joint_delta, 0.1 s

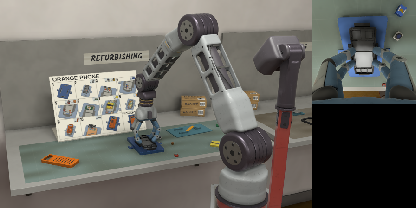R joints 44 29 106 1 45 105, 700 -372 34, 1 1 -100, -86 -50 -2, 40, tips 18 -27 146, 18 29 146, -18 29 146, -18 -31 147. Torso joints 293. Base. Camera 437 1169 661, 14 -95 -29, -99 -14 1

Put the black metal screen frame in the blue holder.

R499501502500497500485t500508498i500485496m500484496r500518496 B500500500
